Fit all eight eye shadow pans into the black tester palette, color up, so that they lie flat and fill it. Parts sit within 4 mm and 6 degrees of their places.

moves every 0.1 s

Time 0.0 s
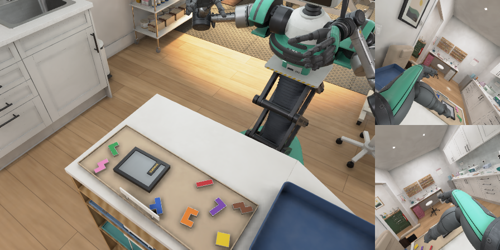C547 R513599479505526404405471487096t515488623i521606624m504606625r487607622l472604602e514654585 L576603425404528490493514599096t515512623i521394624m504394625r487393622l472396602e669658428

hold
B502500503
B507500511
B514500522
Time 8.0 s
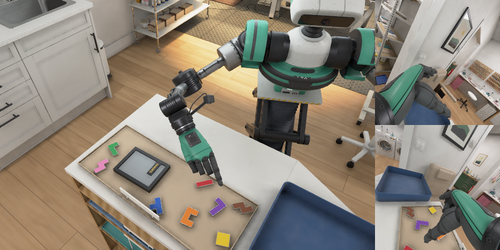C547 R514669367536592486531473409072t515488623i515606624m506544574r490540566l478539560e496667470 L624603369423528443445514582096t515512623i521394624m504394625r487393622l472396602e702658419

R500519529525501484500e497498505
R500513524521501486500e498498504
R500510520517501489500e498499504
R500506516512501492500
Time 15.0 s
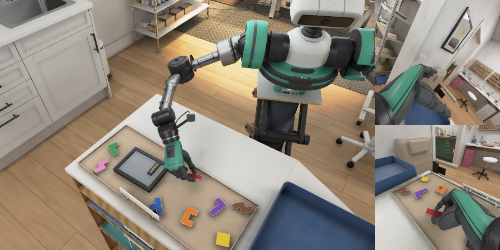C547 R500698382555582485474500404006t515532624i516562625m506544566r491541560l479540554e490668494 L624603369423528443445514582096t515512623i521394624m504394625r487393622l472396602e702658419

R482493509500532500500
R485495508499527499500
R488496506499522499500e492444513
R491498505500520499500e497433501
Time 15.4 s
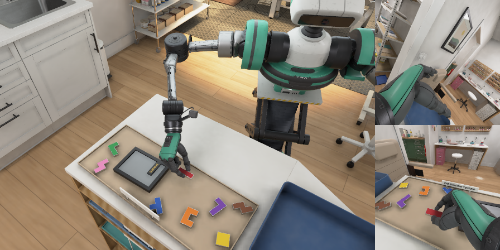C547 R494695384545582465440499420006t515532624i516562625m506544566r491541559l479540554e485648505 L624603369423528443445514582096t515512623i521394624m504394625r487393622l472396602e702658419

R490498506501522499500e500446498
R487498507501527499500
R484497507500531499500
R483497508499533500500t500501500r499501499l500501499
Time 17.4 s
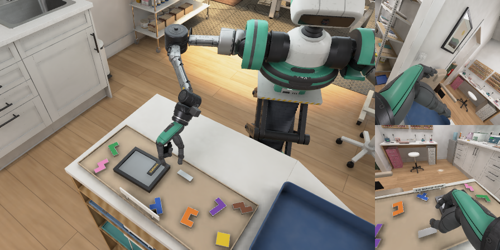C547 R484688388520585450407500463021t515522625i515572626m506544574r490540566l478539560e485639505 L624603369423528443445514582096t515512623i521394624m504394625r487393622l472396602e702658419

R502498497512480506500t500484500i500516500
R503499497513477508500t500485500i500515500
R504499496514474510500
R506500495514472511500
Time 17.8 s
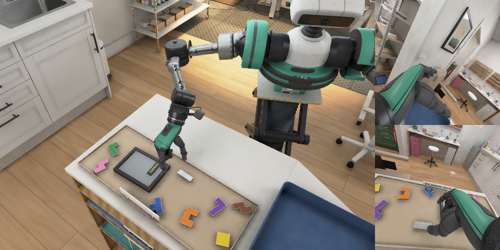C547 R485688387522594475425500434046t515505625i515589626m506544574r490540566l478539560e485652501 L624603369423528443445514582096t515512623i521394624m504394625r487393622l472396602e702658419

R507500495513472513500
R507501496511473514500
R507501497509473515500
R507502498508473516500
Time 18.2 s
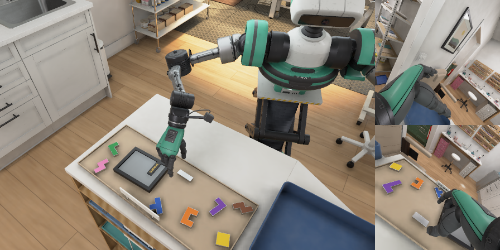C547 R488689386507600497457500410047t515504625i515589626m506544574r490540566l478539560e487659493 L624603369423528443444514582096t515512623i521394624m504394625r487393622l472396602e702658419

R507502499506472517500
R508503499504472517500
R508503499503473518500
R507503500501473518500
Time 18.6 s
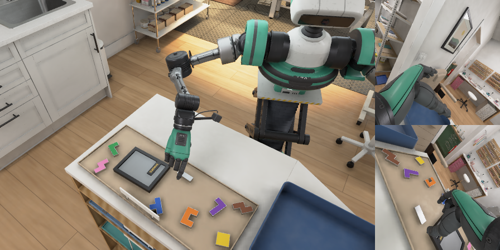C547 R490690386482598501495500400047t515504625i515589626m506544574r490540566l478539560e487660491 L624603369423528443445514582096t515512623i521394624m504394625r487393622l472396602e702658419

R507503501499473518500
R507505502498473517500
R507505502496473517500
R506505503494473516500
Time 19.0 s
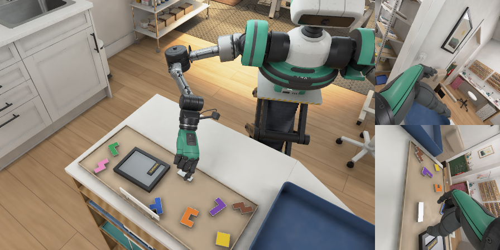C547 R492692386460590485535500406047t515504625i515589626m506544574r490540566l478539560e486656496 L624603369423528443445514582096t515512623i521394624m504394625r487393622l472396602e702658419

R506506503493473516500
R505507503491473515500
R504508504490474513500
R503508504491477511500
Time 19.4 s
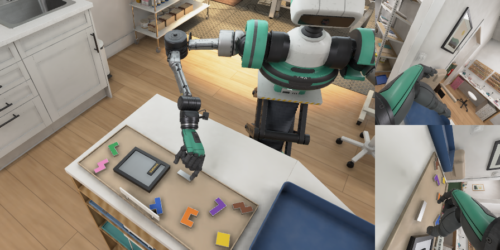C547 R494695386453577457567500426047t515504625i515589626m506544574r490540566l478539560e485644504 L624603369423528443445514582096t515512623i521394624m504394625r487393622l472396602e702658419

R503508503492481508500
R502507501493486505500
R501506501495491504500
R500504500
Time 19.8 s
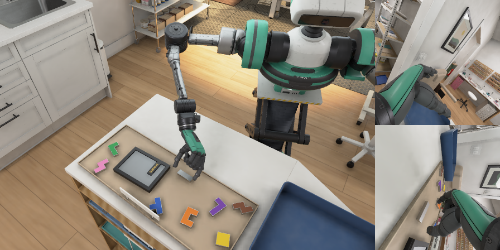C547 R495697386456569443580500439047t515504625i515589626m506544574r490540566l478539560e485638506 L624603369423528443445514582096t515512623i521394624m504394625r487393622l472396602e702658419

R500503500
hold
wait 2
R500501501
R501503502
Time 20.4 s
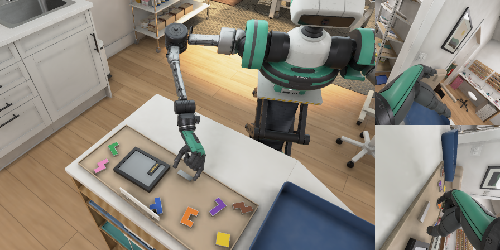C547 R495698386456569443580500439047t515504625i515589626m506544574r490540566l478539560e485638506 L624603369423528443445514582096t515512623i521394624m504394625r487393622l472396602e702658419

R501504503
R501504503
R500505502500499500500
R501505502
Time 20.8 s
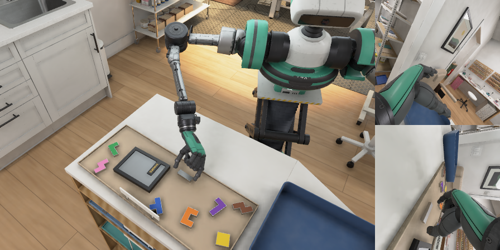C547 R495700387456569443580500440047t515504625i515589626m506544574r490540566l478539560e485638506 L624603369423528443445514582096t515512623i521394624m504394625r487393622l472396602e702658419

R501505502501500500500
R501504503
R500504502
R500505501
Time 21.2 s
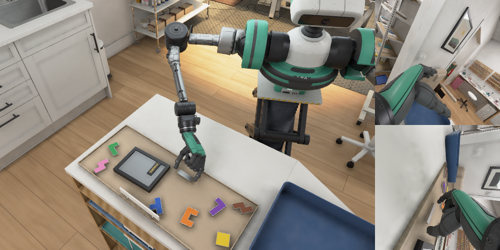C547 R495702388456570443580501440047t515504625i515589626m506544574r490540566l478539560e485638507 L624603369423528443445514582096t515512623i521394624m504394625r487393622l472396602e702658419

R500505500
R500505500
R500504500
R500504500
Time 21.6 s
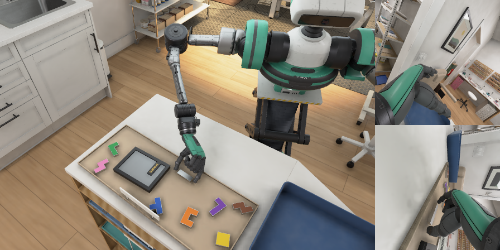C547 R495704388456570443580501440047t515504625i515589626m506544574r490540566l478539560e485639506 L624603369423528443445514582096t515512623i521394624m504394625r487393622l472396602e702658419

R500503500
R500503500
R500503501
R500503501
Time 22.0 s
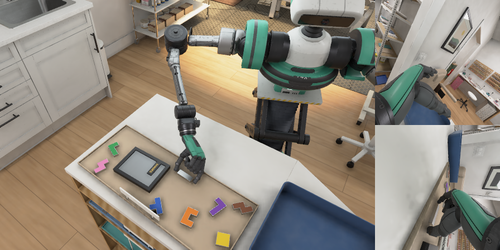C547 R495705388457570443580501440047t515504625i515589626m506544574r490540566l478539560e485640506 L624603369423528443445514582096t515512623i521394624m504394625r487393622l472396602e702658419

R500499500t500503500i500498500r500500499
Rt501506500i501495500m500500497r500500497l501500497
hold
Ri500496500m500500497r500500497
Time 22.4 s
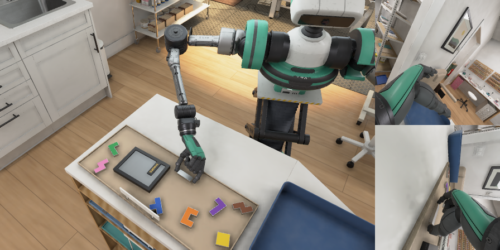C547 R495705388456570443580501440042t515508625i515586626m506544572r490540564l479539558e485640506 L624603369423528443445514582096t515512623i521394624m504394625r487393622l472396602e702658419

Rm500500497r500500497l500500498
Rm500500497l500500498
Rt500506500i500496500m500500497r500501498l500501498
Rm500500497r500501498
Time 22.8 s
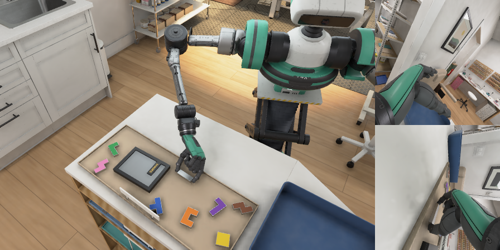C547 R495705388456570443580501440037t515511625i515583626m506544568r491541561l479540555e485640506 L624603369423528443445514582096t515512623i521394624m504394625r487393622l472396602e702658419

Rt500506500i500495500l500501499
Rr499501499
Ri500494499l500500499
hold
hold
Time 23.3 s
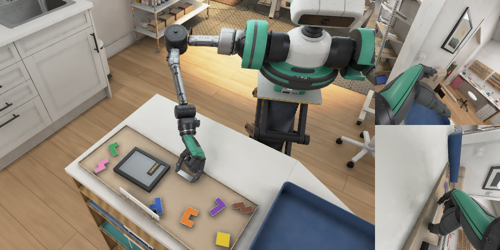C547 R495705388456570443580501440036t515512625i515582625m506544566r490542559l478540554e485640506 L624603369423528443445514582096t515512623i521394624m504394625r487393622l472396602e702658419

R501493499503502498500
R501487497506505495500
R501485495510509491500
R500488493514512487500
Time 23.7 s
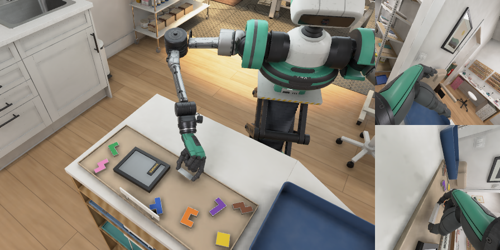C547 R495702387458577452575501434036t515512625i515582625m506544566r490542559l478540554e485643505 L624603369423528443445514582096t515512623i521394624m504394625r487393622l472396602e702658419

R500490492516515483500
R500491492517516481500
R500492492517517480500
R499494492516517479500
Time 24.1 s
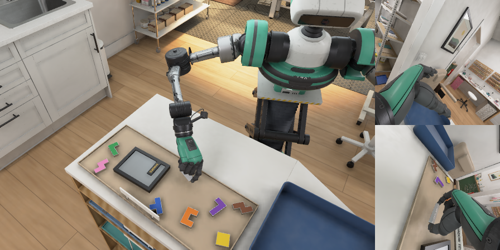C547 R496698385477596485556500417036t515512625i515582625m506544566r490542559l478540554e487659495 L624603369423528443445514582096t515512623i521394624m504394625r487393622l472396602e702658419

R498496493514517478500
R498497493512517477500
R498498494511517476500
R497499494509517475500
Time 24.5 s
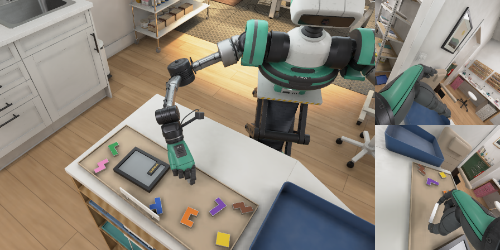C547 R496697383510599504534500406036t515512625i515582625m506544566r490542559l478540554e490665485 L624603369423528443445514582096t515512623i521394624m504394625r487393622l472396602e702658419

R496500495507517475500
R496502495506517475500
R497504496505517474500
R498506497503516474500
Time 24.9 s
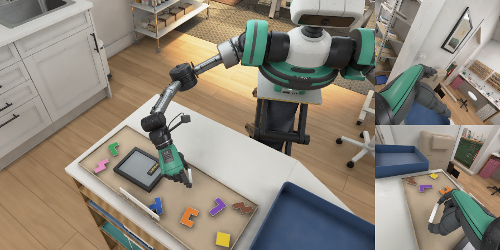C547 R497698381548588505509500400036t515512625i515582625m506544566r490542559l478540554e492668481 L624603369423528443445514582096t515512623i521394624m504394625r487393622l472396602e702658419

R497507498501514478500
R498507499500512482500
R499507499500509487500
R500507500500506492500
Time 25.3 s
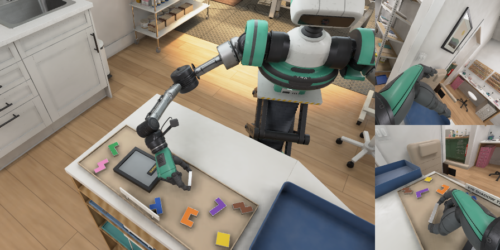C547 R497701380567574496493500400036t515512625i515582625m506544566r490542559l478540554e493673484 L624603369423528443445514582096t515512623i521394624m504394625r487393622l472396602e702658419

R500506500500503496500
R500504500499501498500
hold
R500501500
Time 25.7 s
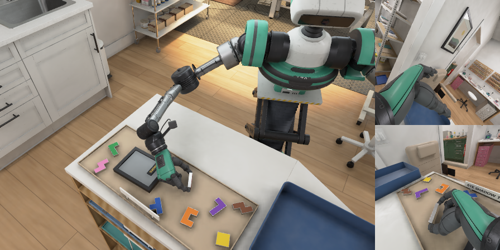C547 R497702379569572494492500400036t515512625i515582625m506544566r490542559l478540554e494674485 L624603369423528443445514582096t515512623i521394624m504394625r487393622l472396602e702658419

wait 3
R500501500
R500503500
R500504500e499498500
R500503500
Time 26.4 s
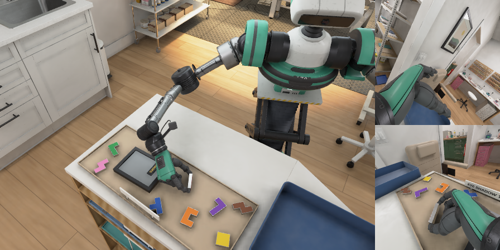C547 R497704379569572494492500400036t515512625i515582625m506544566r490542559l478540554e494674484 L624603369423528443445514582096t515512623i521394624m504394625r487393622l472396602e702658419

R500501500
R501502501
hold
R500501500
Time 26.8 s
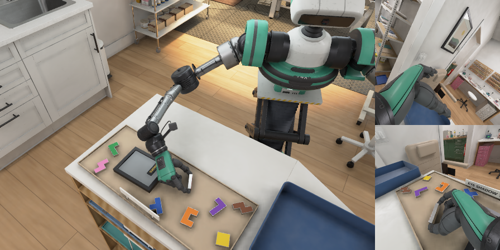C547 R497704380569572494492500400036t515512625i515582625m506544566r490542559l478540554e494674485 L624603369423528443445514582096t515512623i521394624m504394625r487393622l472396602e703658419

hold
hold
hold
Rt500503500i501498500
R500500500t500499500i500499500
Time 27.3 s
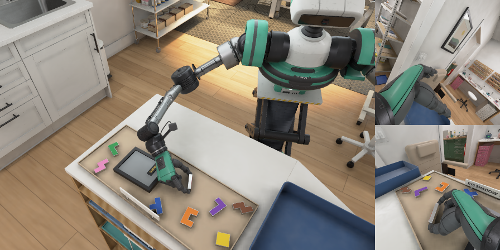C547 R497705379569572494492500400037t515511625i515583625m506544566r490542559l478540554e494674484 L624603369423528443445514582096t515512623i521394624m504394625r487393622l472396602e703658419

R500501500i500501500
Rt500498500i500502500
Rt500498500i500503500
Rt500497500i500503500
Rt500493500i500507500m500500503r500500502l500500502
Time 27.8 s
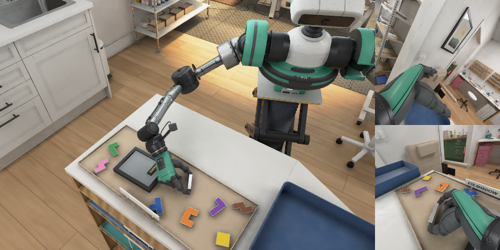C547 R497705379569572494492500400042t515508625i515586625m506544566r490542559l478540554e494674484 L624603369423528443445514582096t515512623i521394624m504394625r487393622l472396602e703658419

Rt500493500m500499505r500498503l500500503
Rm500500506r500498504l500500503
Rm500500505r500498503
Rr500500502l500500502
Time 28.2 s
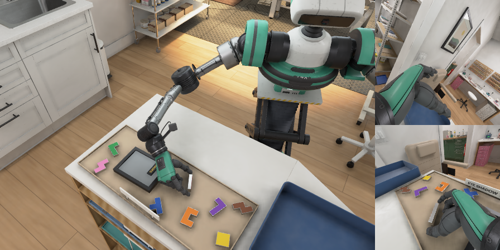C547 R497705379569572494492500400050t515502625i515591625m506544573r490540563l478540557e494674484 L624603369423528443445514582096t515512623i521394624m504394625r487393622l472396602e703658419

Rr500500502
hold
R500499500r500500502
R500498500500500502500l501499501
R501498500501500506500
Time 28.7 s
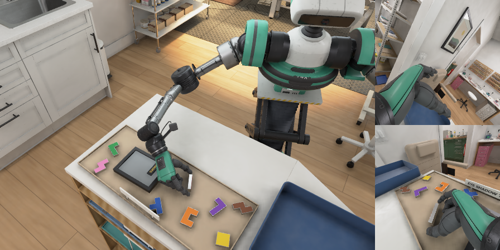C547 R497705379568573494492500400050t515502625i515591625m506544574r490540566l478540559e494674484 L624603369423528443445514582096t515512623i521394624m504394625r487393622l472396602e703658419

R503497500501500512500
R503496500502500517500
R504496501502500521500
R505496500502500524500
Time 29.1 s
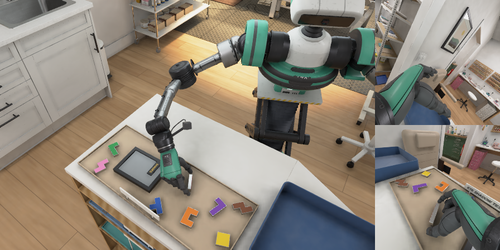C547 R497704379547588497492501400050t515502625i515591625m506544574r490540566l479539559e491670487 L624603369423528443445514582096t515512623i521394624m504394625r487393622l472396602e703658419

R505497500502500526500
R505497499502500527500
R506498500503500526500
R506498500503500526500
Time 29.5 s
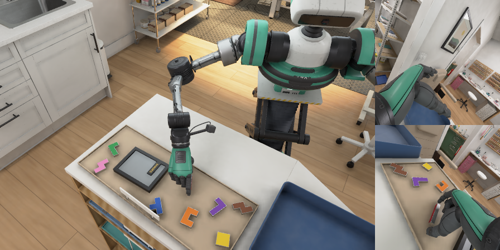C547 R498704379510599500492501400050t515502625i515591625m506544574r490540566l479539559e489665488 L624603369423528443445514582096t515512623i521394624m504394625r487393622l472396602e703658419

R506499500502500526500
R506500499502500527500
R506501499502500527500
R506501499502500526500
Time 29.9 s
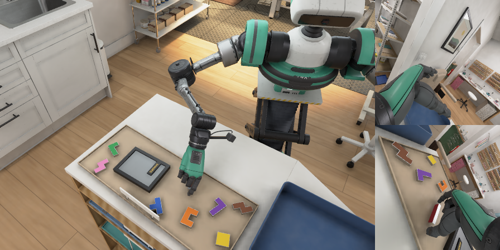C547 R499704379472596503491501400050t515502625i515591625m506544574r490540566l479539559e491666484 L624603369423528443445514582096t515512623i521394624m504394625r487393622l472396602e702658419

R506502499502500526500
R506503500503500527500
R505502500502500525500
R504502500502500521500
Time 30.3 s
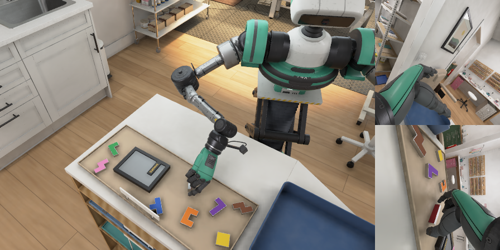C547 R500704379443582506491501400050t515502625i515591625m506544574r490540566l479539559e494670478 L624603369423528443444514582096t515512623i521394624m504394625r487393622l472396602e702658419

R503502500501500516500
R503502500501500511500
R502501500501500506500
R501501500501500503500
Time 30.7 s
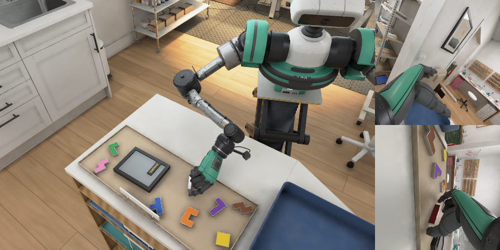C547 R501704379429570507491501400050t515502625i515591625m506544574r490540566l479539559e496672474 L624603369423528443445514582096t515512623i521394624m504394625r487393622l472396602e702658419

hold
R499500500500500501500
hold
R500500500
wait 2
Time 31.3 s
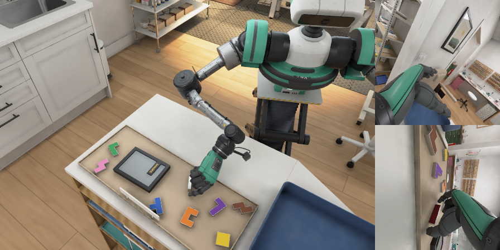C547 R501705379428569507491501400050t515502625i515591625m506544574r490540566l479539559e496672474 L624603369423528443445514582096t515512623i521394624m504394625r487393622l472396602e703658419

hold
Rt500503499i500494500
R501500500
Rt500504500i500494500
Rt500506500i500494500
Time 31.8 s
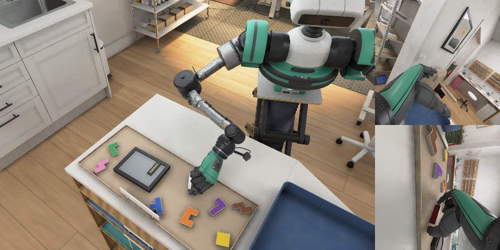C547 R501705379428569507491501400043t515506624i515585625m506544574r490540566l479539559e496672474 L624603369423528443445514582096t515512623i521394624m504394625r487393622l472396602e703658419

R500500500i500494500
Rt500504500i500494500
Rt500499500i500499500
Rt500504500i500496500m500500499r500501499
Rt501506500i501495500m500500497r500500497l500500497
Rt501507500i501494500
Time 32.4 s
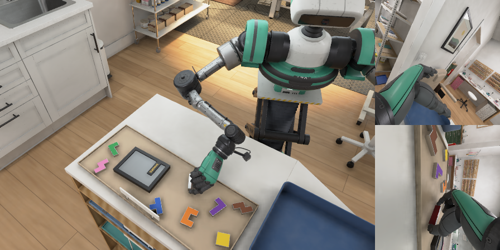C547 R501705379428569507491501400037t515509624i515580625m506544572r490540564l478539558e496672474 L624603369423528443445514582096t515512623i521394624m504394625r487393622l472396602e703658419

Rt500505500i500496500r500500498l501500499
Rt500501500i500499500m500500501r500500501l500500501
Rt500499500i500501500m500500502r500500502l500500502
Rt500498500i500502500
Rt500498500i500502500
Rt500497500i500503500
Rt500498500i500504500
Rt501500500m500500501l500500501
Rt500501500i500502500
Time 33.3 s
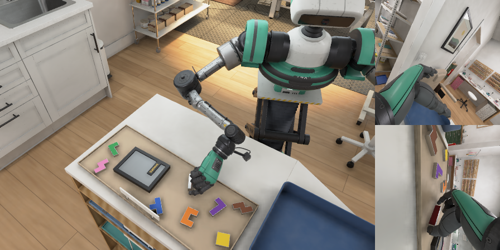C547 R501705379428569507491501400043t515506624i515586625m506544573r490540565l478539559e496672474 L624603369423528443445514582096t515512623i521394624m504394625r487393622l472396602e703658419

R500500500500499500500
R499500500500497500500l501500500
hold
R500499501
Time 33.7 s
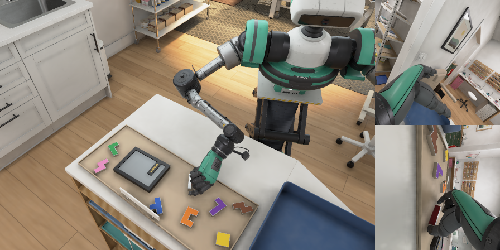C547 R500705379428569505494501400043t515507624i515586625m506544574r490540565l479539559e496672475 L624603369423528443445514582096t515512623i521394624m504394625r487393622l472396602e703658419

hold
hold
Rt500502500i500497500
R499500501500501500500t500505500i500495500
Ri500495500
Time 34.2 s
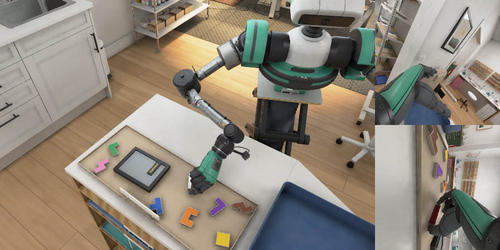C547 R500705379428569506493501400038t515510624i515583625m506544574r490540565l479539559e496672475 L624603369423528443445514582096t515512623i521394624m504394625r487393622l472396602e703658419

Rt500504500i500495500
Rt500501500i500498500
Rt501505500i501494500m500500498r500501498l500500499
Rm500500497r500500497l500500497
Rt500506500m500500497r500500497
R500498500500500499500t500506500i500494500m500500497r500500497l501500498
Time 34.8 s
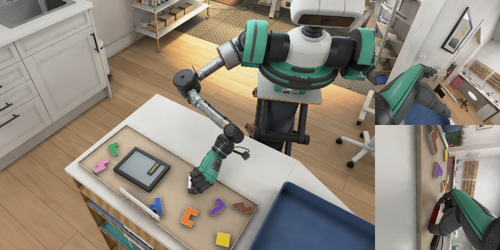C547 R500705379428569506493501400037t515511624i515581626m506544571r490540562l479539557e496672475 L624603369423528443445514582096t515512623i521394624m504394625r487393622l472396602e703658419

R496492501499501496500m500500497l500501498
R491486503499503492500m500500497r500501498l500501498
R486484505498505485500
R481485506497507478500e488484514
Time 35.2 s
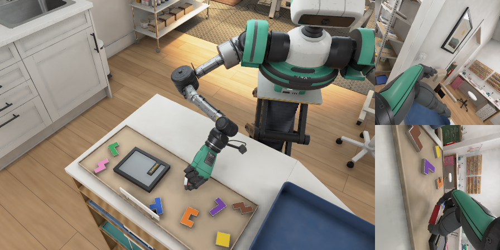C547 R497700381441580507488500401037t515510625i515581626m506544567r490541560l478540555e494669477 L624603369423528443445514582096t515512623i521394624m504394625r487393622l472396602e703658419

R478486507496508474500m500500499r500501499l500500499e487482518
R476487507495509471500
R475490508493509470500
R475492508492510470500
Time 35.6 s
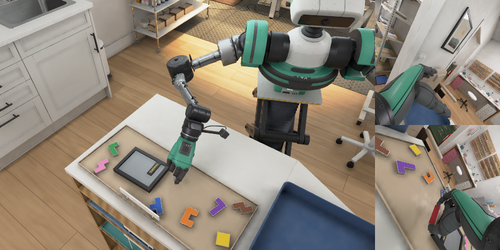C547 R488696384479598505475500403037t515510625i515581626m506544567r490541559l478540554e489662486 L624603369423528443445514582096t515512623i521394624m504394625r487393622l472396602e702658419

R475494509491510471500
R476496509490509471500
R476498510489509471500
R476500510488509471500
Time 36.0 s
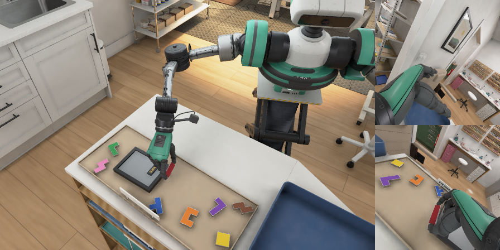C547 R481695386516598493463499407037t515510625i515581626m506544567r490541559l478540554e486655497 L624603369423528443445514582096t515512623i521394624m504394625r487393622l472396602e702658419

R477502511487509472500
R478503510487509473500
R481504508487509477500
R484506507489508481500
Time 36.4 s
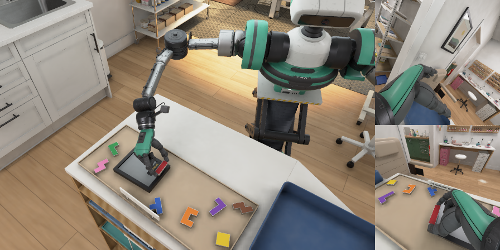C547 R473696390548583472451499413037t515510625i515581626m506544567r490541559l478540554e485644505 L624603369423528443445514582096t515512623i521394624m504394625r487393622l472396602e702658419

R489508505492505487500
R493508503495503491500
R497506501497502495500
R499504501
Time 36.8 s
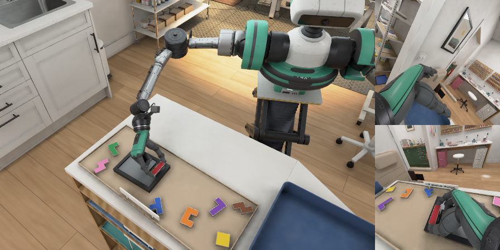C547 R469699391557572462446499416037t515510625i515581626m506544567r490541559l478540554e485643505 L624603369423528443445514582096t515512623i521394624m504394625r487393622l472396602e702658419

hold
R501500500
hold
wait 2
R500500500501499500500
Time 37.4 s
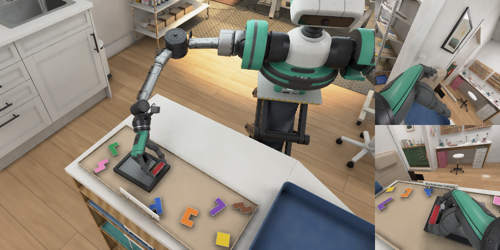C547 R469699391557572462446499416037t515510625i515581626m506544567r490541559l478540554e485643505 L624603369423528443445514582096t515512623i521394624m504394625r487393622l472396602e702658419

R500500501502499501500
R500500501502500501500
R501501501
hold
